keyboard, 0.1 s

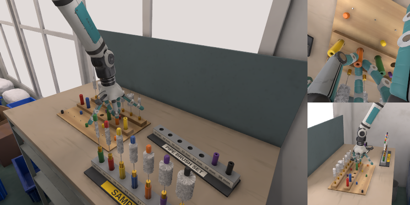R -159 435 700, 12 99 4, -35 0 94, 14, tips 0 -15 148, 113 -37 129, 8 11 148, -9 13 148, -113 -36 130. Base. Camera 517, 1 47 88, 100 -2 0

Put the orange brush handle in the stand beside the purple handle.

> r7 x13 thumb 0 6 -3 index -3 1 3 middle -3 -4 -3 ring 3 -4 -3 little 3 1 3
